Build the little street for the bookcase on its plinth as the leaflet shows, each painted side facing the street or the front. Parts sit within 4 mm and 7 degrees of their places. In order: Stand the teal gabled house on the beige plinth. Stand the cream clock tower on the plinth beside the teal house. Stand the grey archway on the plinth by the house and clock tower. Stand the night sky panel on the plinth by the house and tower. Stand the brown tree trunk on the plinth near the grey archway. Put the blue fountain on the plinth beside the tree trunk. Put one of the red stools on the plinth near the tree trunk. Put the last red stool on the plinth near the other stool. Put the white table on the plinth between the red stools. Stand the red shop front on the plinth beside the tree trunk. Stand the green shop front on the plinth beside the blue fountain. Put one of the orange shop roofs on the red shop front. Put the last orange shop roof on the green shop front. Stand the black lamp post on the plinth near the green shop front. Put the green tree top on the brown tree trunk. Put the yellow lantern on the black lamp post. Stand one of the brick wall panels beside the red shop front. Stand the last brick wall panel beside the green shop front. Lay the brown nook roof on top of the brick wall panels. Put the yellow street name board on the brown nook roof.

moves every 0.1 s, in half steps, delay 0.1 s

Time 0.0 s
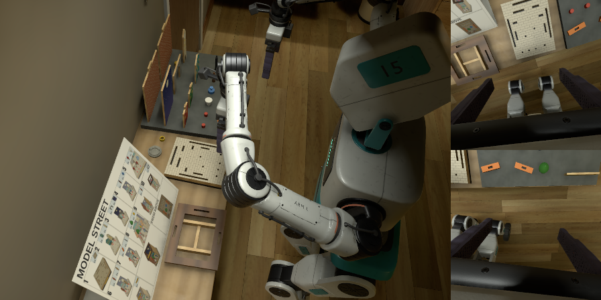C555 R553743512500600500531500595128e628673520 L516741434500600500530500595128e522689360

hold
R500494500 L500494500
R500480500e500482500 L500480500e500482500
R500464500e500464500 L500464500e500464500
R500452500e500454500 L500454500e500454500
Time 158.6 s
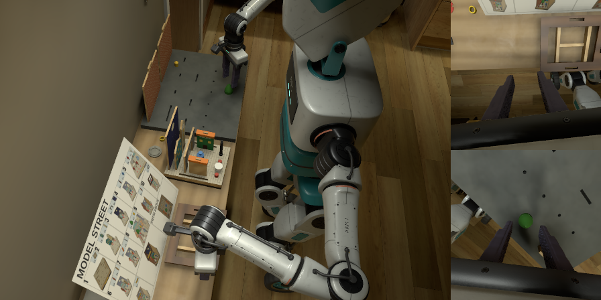C555 R522788533500600500447500585052e573707586 L502766341500600500503500600045e571706312

R498522499501500498500
R498530499
R500534500
R500536500
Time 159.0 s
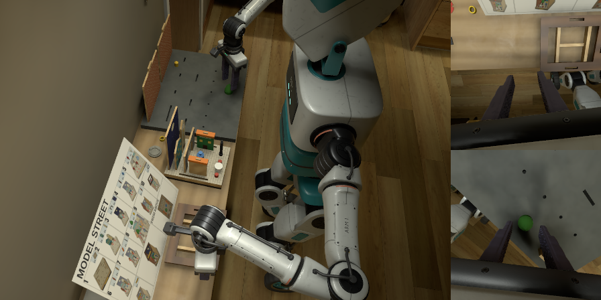C555 R521792533501600501447500585052e571707586 L502766341500600500503500600045e571706312

R500536500
R500530500
R500524500e493498500
R500514500e494498501
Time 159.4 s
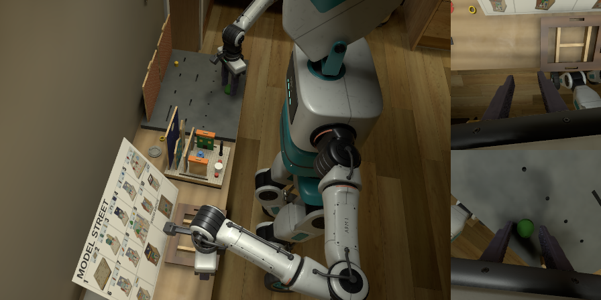C555 R521800533501600501447500585052e568708586 L502766341500600500503500600045e571706312

Re497498500
hold
R500498500500500500473
hold
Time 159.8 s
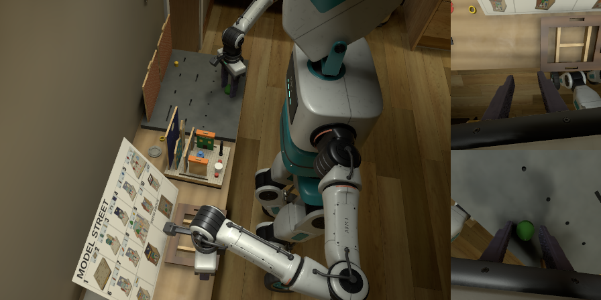C555 R521802533500600501447500585052e568708586 L502766341500600500503500600045e571706312

hold
hold
hold
hold
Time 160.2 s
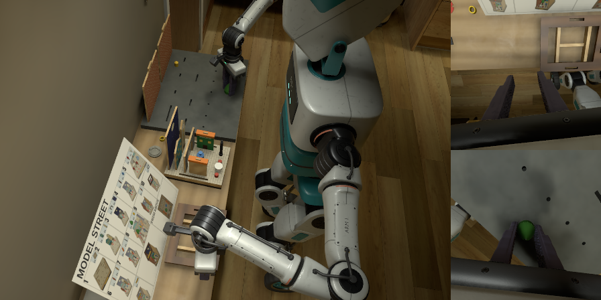C555 R521802533501600501447500585033e568708586 L502766341500600500503500600045e571706312

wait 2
R500482497500500500490
R498462489500498500500
R490454459500492500500
R484452429500484500500
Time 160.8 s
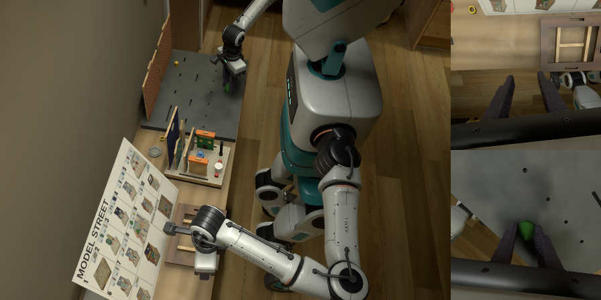C555 R521798532500600501447500585032e568707586 L502766341500600500503500600045e571706312

R479452416500482500500e412468468
R478452410500482500500
R478454410498480499500
R478454410498480499500
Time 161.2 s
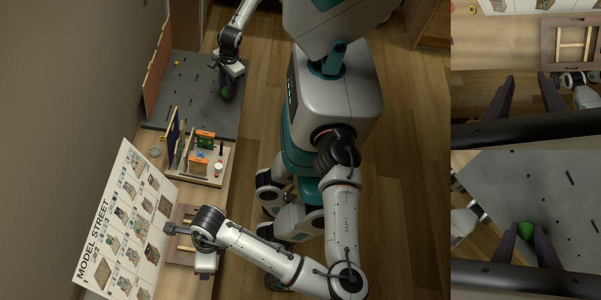C555 R517787515500600501437499578032e550701579 L502766341500600500503500600045e571706312

R479456409498482499500
R479460406500480500500e423466429
R477466405499480502500e429470421
R477468405499480502500e437476420
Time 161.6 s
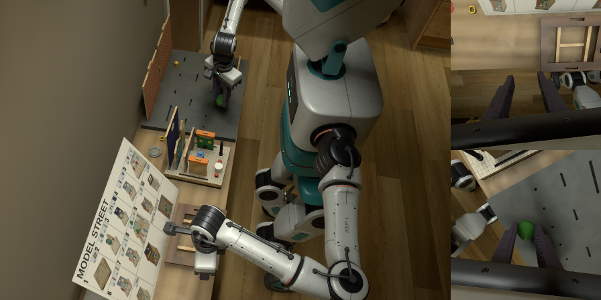C555 R512778495501600502426499567032e531695565 L502766341500600500503500600045e571706312

R477474405498480499500e442484416
R476478404498482499500e449486414
R475482401497482500500e456490411
R478486400499480502500e462494409
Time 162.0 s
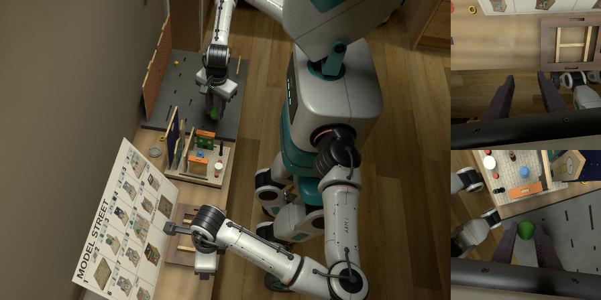C555 R506772474501600502417500556032e518690546 L502766341500600500503500600045e571706312

R477494402499480502500e468500408
R477500405499482502500
R479518416499484502500
R482540433499488502500
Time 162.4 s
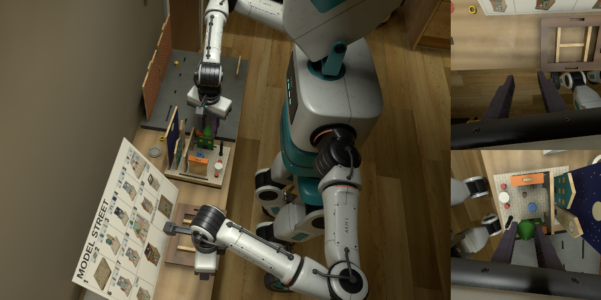C555 R501770453501600502410500543032e510690525 L502766341500600500503500600045e571706312

R489556457497492500500
R492562480
R496552492499498502500
R498536499e499510494
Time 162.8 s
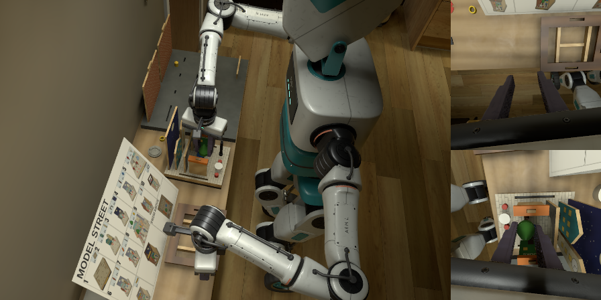C555 R499780442501600501407500537032e507697515 L502766341500600500503500600045e571706312

R500520500e500502500
hold
hold
hold
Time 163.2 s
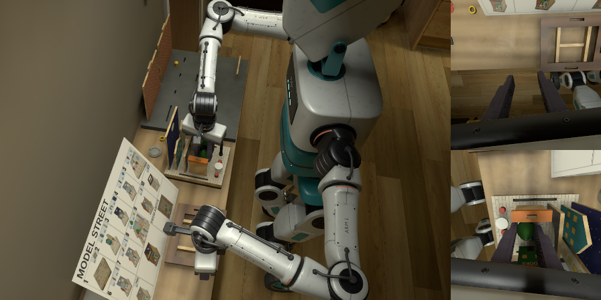C555 R499785442500600501407499536032e507699514 L502766341500600500503500600045e571706312

hold
R500504503
R500508503499500502500
R500512500
R500510500
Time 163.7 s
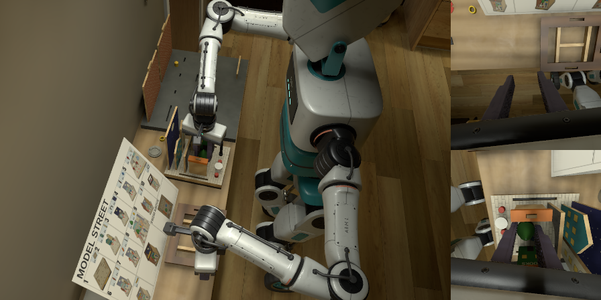C555 R499786442500600501407499536032e507700514 L502766341500600500503500600045e571706312

R500510500
R500512500
R500512500
R500510500
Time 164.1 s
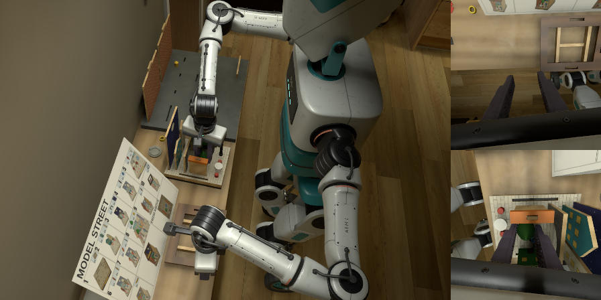C555 R499789442499600501407499536032e507701514 L502766341500600500503500600045e571706312

hold
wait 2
R500502500500500500510
hold
hold
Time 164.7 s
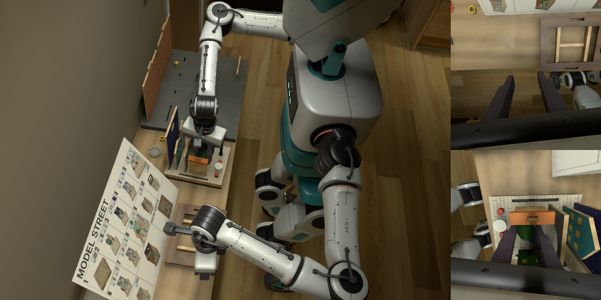C555 R498790442499600500407499536032e507702514 L502766341500600500503500600045e571706312

hold
R500500500
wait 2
R500480500
R500458500
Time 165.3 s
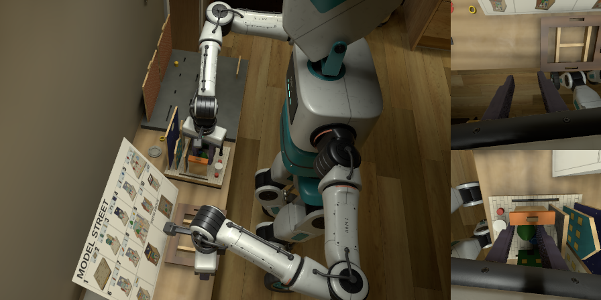C555 R499790442499600500407499536042e507702514 L502766341500600500503500600045e571706312

R500436500
R499420504e507452510
R496414519500506500500
R489420539500512500500
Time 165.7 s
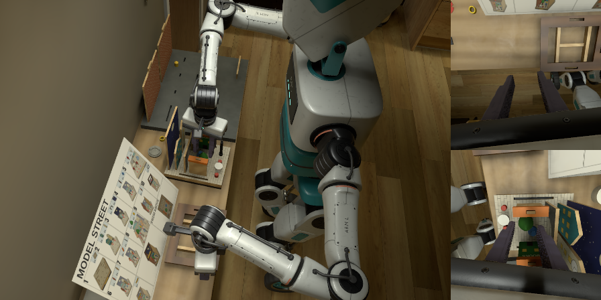C555 R498777443499600500407499536042e508694516 L502766341500600500503500600045e571706312

R481454568502522501500
R476492591500528503497
R474514602500530503500
R474522602500532503500e526506583
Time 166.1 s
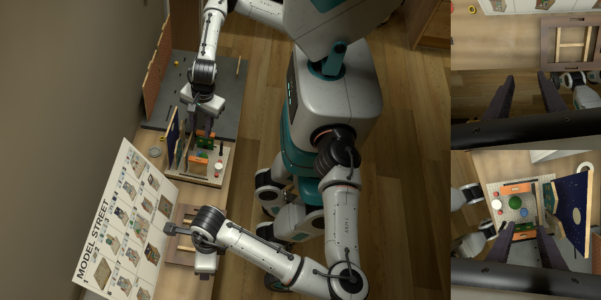C555 R495766456497600500413497550042e511689529 L502766341500600500503500600045e571706312

R475522600502532504500e531502579
R475522600500530503500e537504579
R474522602499530504500e541510576
R474522602499532504500
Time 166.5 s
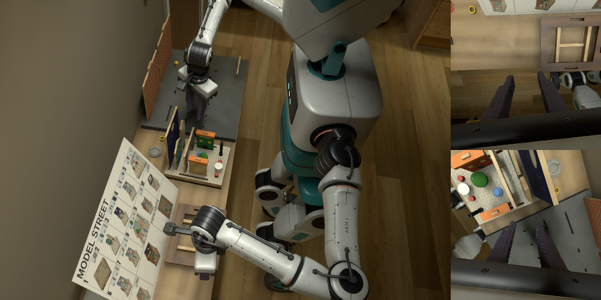C555 R490771478495600501428496569039e518690548 L502766341500600500503500600045e571706312

R472520601499532504500
R472522601499530504500
R475522600499530504500
R474522602499532504497e548516550
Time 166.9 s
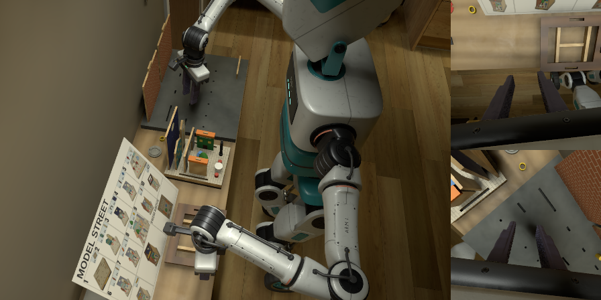C555 R484776501492600501446495584039e529695563 L502766341500600500503500600045e571706312

R472520601499532504500e547512544
R472520601499530504500e543512536
R475522600499530504500e543514533
R474520602496532505500e541516529
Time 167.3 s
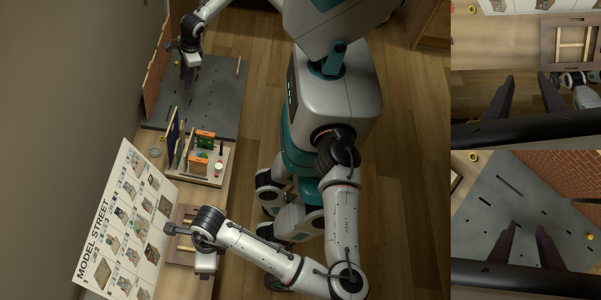C555 R478780523489599502467495594036e539698572 L502766341500600500503500600045e571706312

R474522602496532505500e538512525
R475522600496530505500
R473520599496530505500
R473520599498530506500
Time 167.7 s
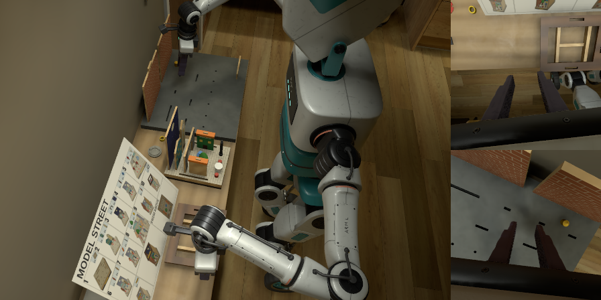C555 R473785545486599501491497600036e547701578 L502766341500600500503500600045e571707312

R476520588499528504500
R479518574498522503500
R486520547498514503500
R494524523500508503500
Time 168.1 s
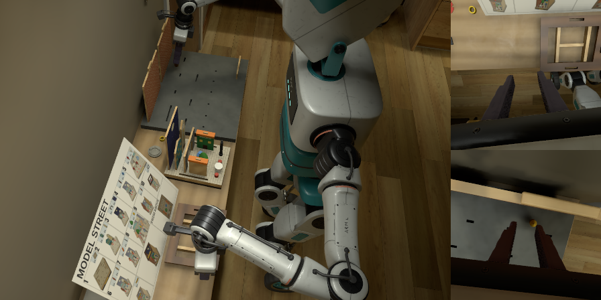C555 R468789564484599502511500599036e550704579 L502766341500600500503500600045e571707312

R499516509
hold
hold
hold
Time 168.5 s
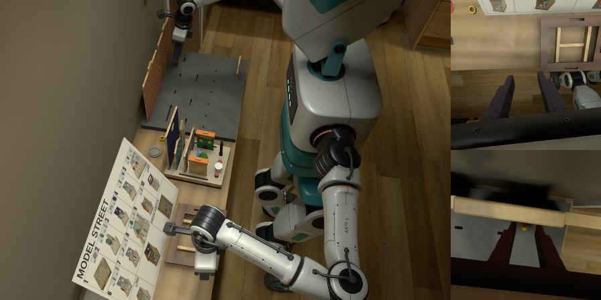C555 R467793568483599503514500599036e550706579 L502766341500600500503500600045e571707312

R500510497
R499522494
R501528496
R500530497e492502494
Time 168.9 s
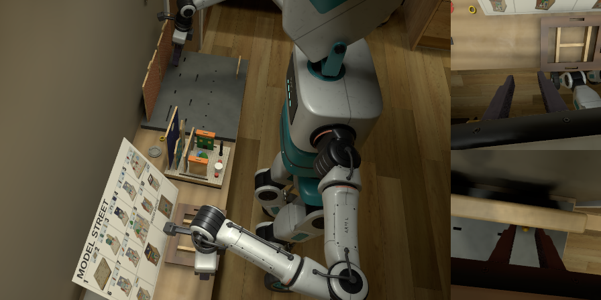C555 R467796567483599503514500599036e549706579 L502766341500600500503500600045e571707312

R498526499
R500520500
R502512501
hold
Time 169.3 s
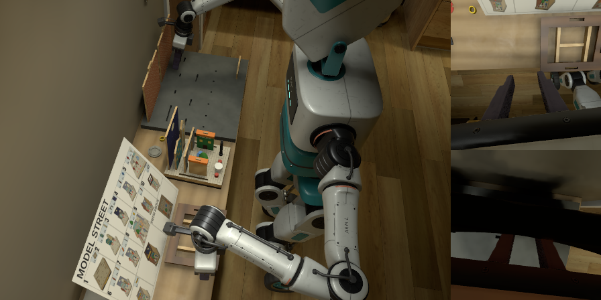C555 R467801567483599503514500599036e548707578 L502766341500600500503500600045e571706312

hold
R498498499499500502472
hold
hold
hold
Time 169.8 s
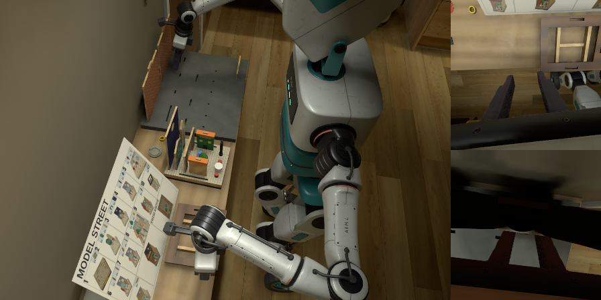C555 R467801567483598502514500599036e548708578 L502766341500600500503500600045e571706312

hold
hold
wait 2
R502482497
R505464489
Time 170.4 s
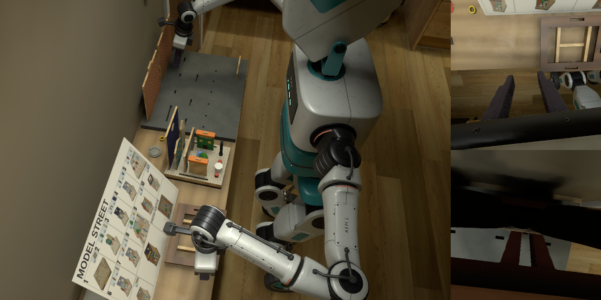C555 R467801567483598502514500599015e548708578 L502766341500600500503500600045e571706312

R516458460500496500500
R531462429501494498500
R538464414501494498500
R538466409498492499500e504480501
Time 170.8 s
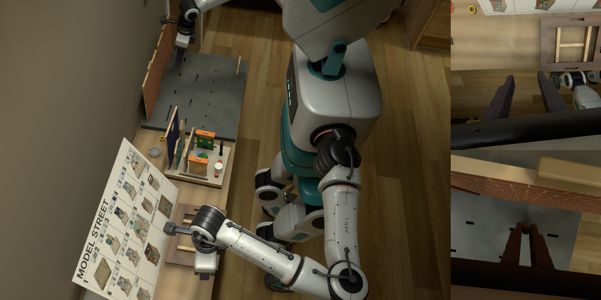C555 R471793558482598502512500599015e551705580 L502766341500600500503500600045e571706312

R540466410498492499500e495484496
R541466409498494499500e494484495
R541468409500494497500e484484491
R538468409500492497500
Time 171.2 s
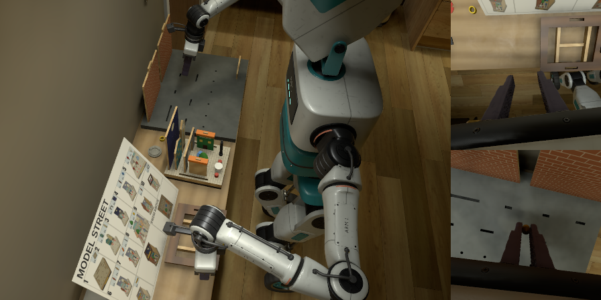C555 R479785538482598502507500600015e551702580 L502766341500600500503500600045e571706312

R538468409498492499500
R539472408498492499500
R541478406498492499500
R541480406498492499500
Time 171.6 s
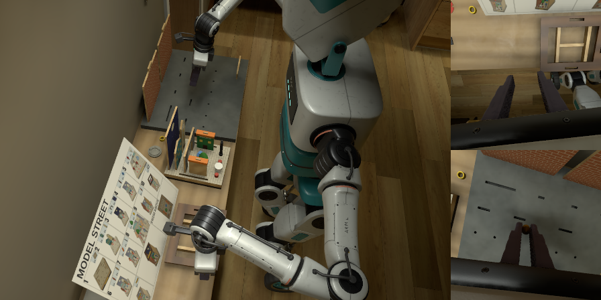C555 R487778518482598501502500600015e545699576 L502766341500600500503500600045e571706312

R542484407498494499500e450476459
R541488406500494500500
R540492403500492500500
R542494404498492499500
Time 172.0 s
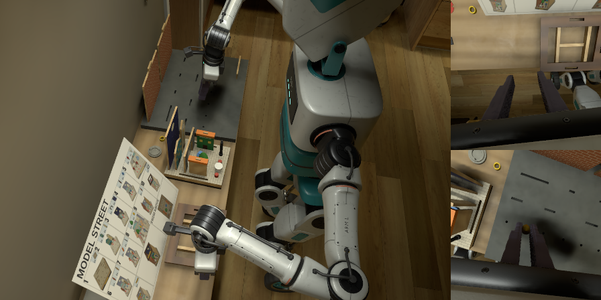C555 R496774498482598500497499600015e534694567 L502766341500600500503500600045e571706312

R542496404498492499500
R542498404498492499500e445484419
R540498403497494500500
R539498408497494500500
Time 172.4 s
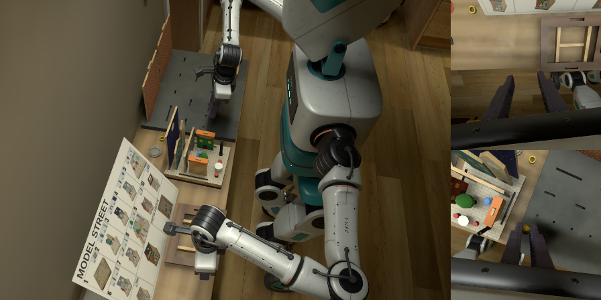C555 R505774477483598499491499600015e520691551 L502766341500600500503500600045e571706312

R538498416498494499500
R531500429498494499500
R518510454
R508518479
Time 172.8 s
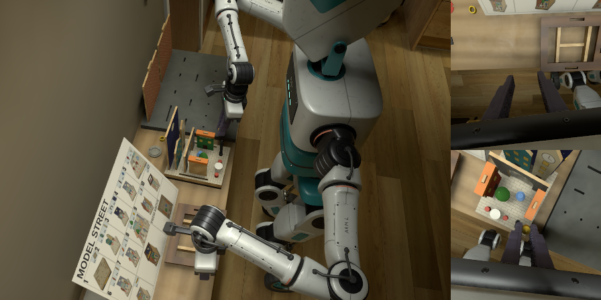C555 R513773458483598498487500599015e512690532 L502766341500600500503500600045e571706312

R503514492
R501506498500498500500
hold
hold
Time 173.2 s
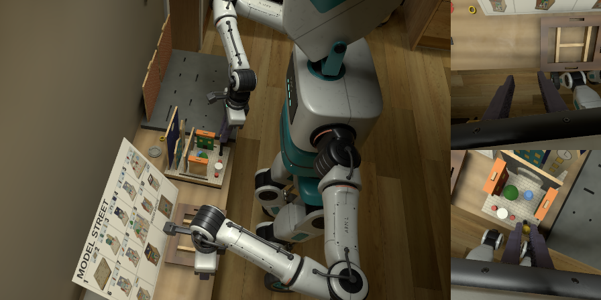C555 R514776455483598497486500599015e510692529 L502766341500600500503500600045e571706312

hold
R500504500499500502500
R500508500
R500510500
R500512500
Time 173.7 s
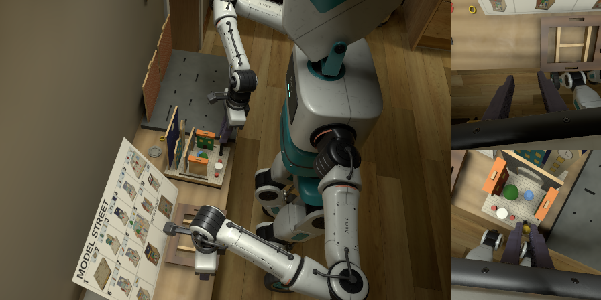C555 R514777455482598497485500599015e510692529 L502766341500600500503500600045e571706312

R500512500
R500510500e500496493
R500510500e500496493
R500510500e498504499
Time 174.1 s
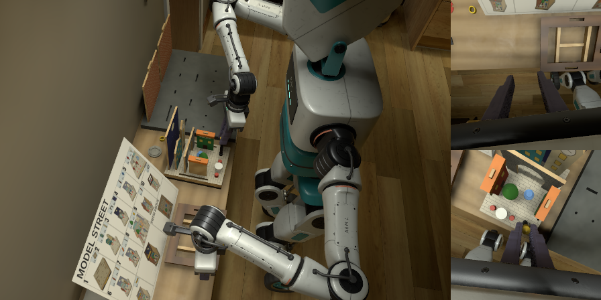C555 R514779455482598497485500599015e510693528 L502766341500600500503500600045e571706312

hold
hold
hold
R500502500
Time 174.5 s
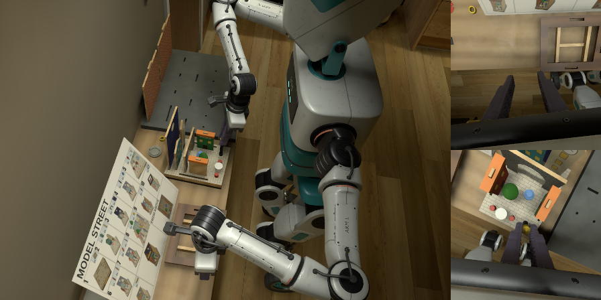C555 R514780455482598497485500599015e510693528 L502766341500600500503500600045e571706312

R500502500500500500510
R500502500500500500509
hold
hold
hold
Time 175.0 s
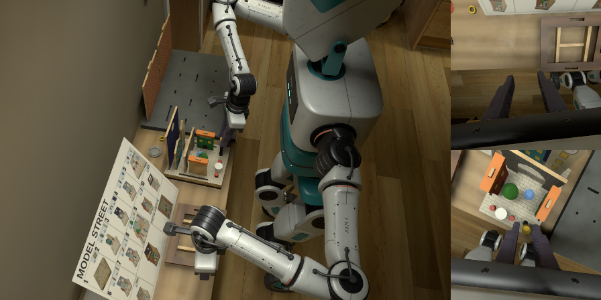C555 R514780455482598497485500599025e510693528 L502766341500600500503500600045e571706312

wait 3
R500478500
R496458505500500500503
R479448519500502503500
R459448537500506503507
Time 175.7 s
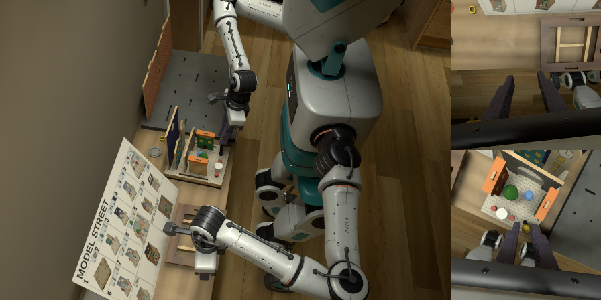C555 R514776456482598497485500599024e511691529 L502766341500600500503500600045e571706312

R439454554500508503500
R426464565502510504510
R421470569501510506500
R421470569501510506504
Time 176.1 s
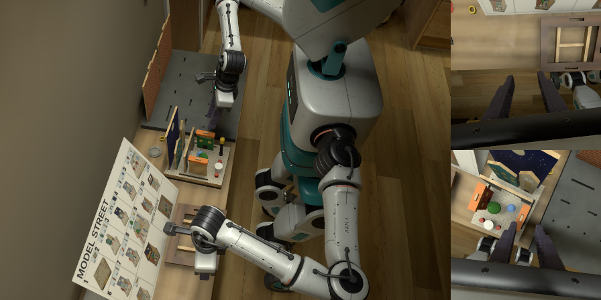C555 R502766467479598498491500600035e516687542 L502766341500600500503500600045e571706312

R420470570503510507500e530492547
R420468570501512508504e530492541
R422468570500512507500e528496537
R422470570501510506504
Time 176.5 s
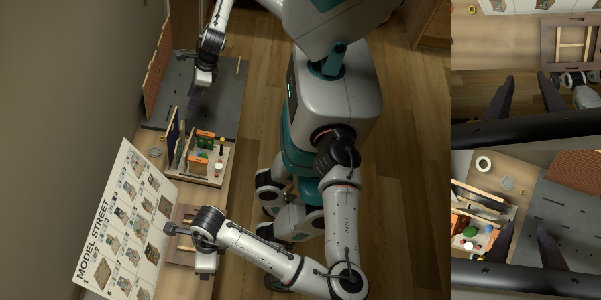C555 R484759482475597500499499600043e523686553 L502766341500600500503500600045e571706312

R422470570501510506500
R421470569501510508505
R421468569501510508500
R424470568500510507503
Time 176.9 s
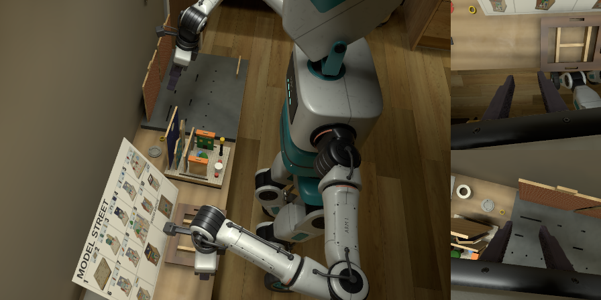C555 R467753498471596502507499600052e528687559 L502766341500600500503500600045e571706312

R430474563501510506500e505496504
R440480553501508506500e501494498
R459494532
R478510516500502503500
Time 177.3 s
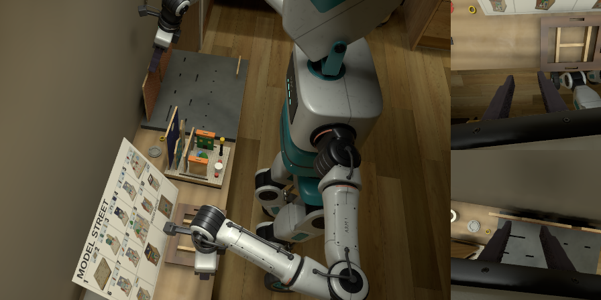C555 R452747511468595504513500599055e529687560 L502766341500600500503500600045e571706312

R493512507500502503500
hold
R500500500
hold
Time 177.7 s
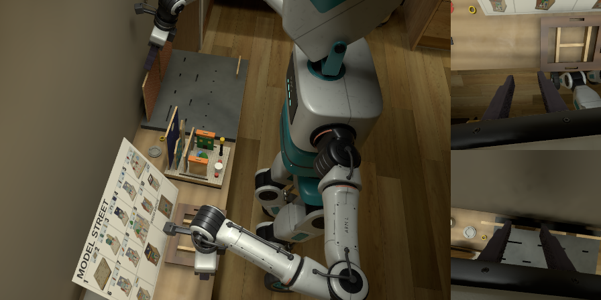C555 R450748514467594505514500599055e529688560 L502766341500600500503500600045e571706312

R500502500
R500512497
R500522497
R500524497
